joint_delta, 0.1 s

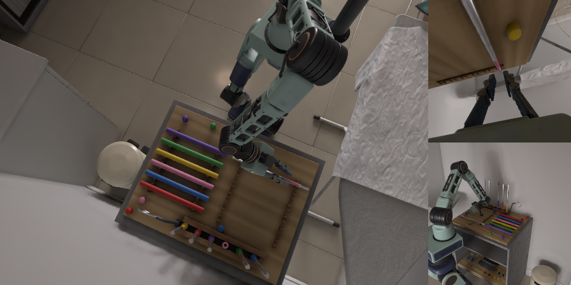R joints -32 49 -27 113 83 71 22, 415 282 87, -17 74 -65, -97 -23 0, 23. Torso joints 394. Base. Camera 647 159 1100, -17 -14 -97, -60 80 -1

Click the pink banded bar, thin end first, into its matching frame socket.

R509528512490514494482500 B500500500
